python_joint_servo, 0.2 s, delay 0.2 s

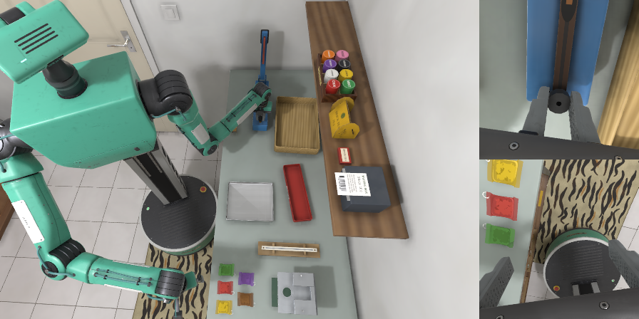R joints 50 3 -66 75 46 -96 61, 570 74 195, 0 0 -100, 0 -100 0, 110. L joints -5 6 112 97 2 -104 39, -110 658 94, 0 0 -100, 49 87 0, 23. Torso joints 866. Base. Camera 678 285 1229, -45 13 -88, 35 94 -4
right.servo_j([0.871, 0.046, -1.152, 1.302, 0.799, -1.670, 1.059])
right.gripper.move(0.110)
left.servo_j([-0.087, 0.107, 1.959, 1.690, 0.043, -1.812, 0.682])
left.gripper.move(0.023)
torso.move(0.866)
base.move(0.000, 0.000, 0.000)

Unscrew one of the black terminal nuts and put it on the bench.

right.servo_j([0.871, 0.045, -1.152, 1.302, 0.799, -1.670, 1.060])
left.servo_j([0.127, 0.222, 2.157, 1.689, -0.228, -1.790, 1.330])
left.gripper.move(0.000)
